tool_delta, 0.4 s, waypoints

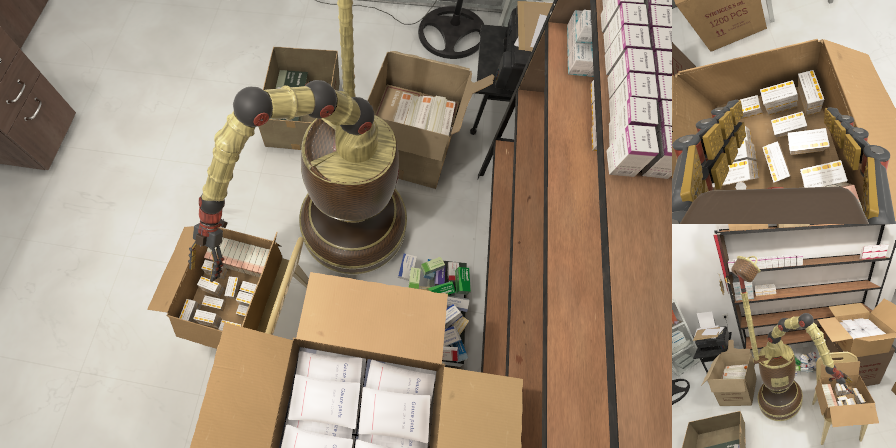R -562 1626 558, -26 75 -61, -89 6 45, 90. Base. Camera 2323, -5 91 41, 100 5 0

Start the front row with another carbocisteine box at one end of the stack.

R406538614501515490500 B500500500
